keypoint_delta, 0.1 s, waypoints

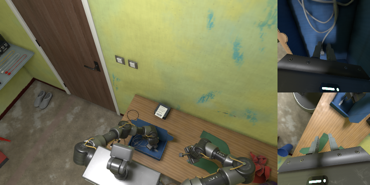R 272 1471 359, -15 99 6, -35 -11 93, 30. L 38 1761 522, 0 100 0, 69 0 72, 18. Base. Camera 1793, -4 85 52, 100 5 0

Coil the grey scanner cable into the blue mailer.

R500500499500501501500500501 L500488500499500501499500501 B500500500
